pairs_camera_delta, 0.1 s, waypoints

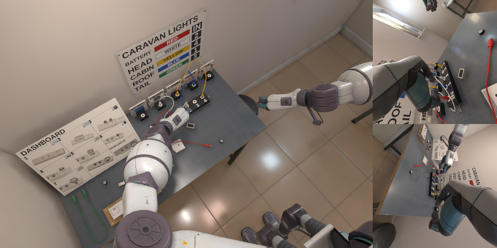R 366 -103 1053, -8 -19 98, -99 11 -6, 8, tips 24 38 133, 26 79 135, 9 55 93. L -50 -39 1106, -20 -16 97, -77 64 -5, 9, tips 24 -37 133, 26 -79 135, 9 -55 93. Base. Camera 1911, 0 -40 -92

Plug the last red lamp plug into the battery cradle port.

R: position x=-1 y=+1 z=+1 rotation rx=+0.0 ry=+0.1 rz=+0.0 grip=+1 thumb thumb_x=+0 thumb_y=+0 thumb_z=+0 index index_x=+0 index_y=+1 index_z=+0 middle middle_x=+0 middle_y=+0 middle_z=+0 | L: position x=+12 y=+12 z=-8 rotation rx=-3.8 ry=+6.2 rz=-5.2 grip=+1 index index_x=+0 index_y=+0 index_z=+0 middle middle_x=-1 middle_y=-1 middle_z=+0 | base forward=-1 left=+0 turn_left=+0.0
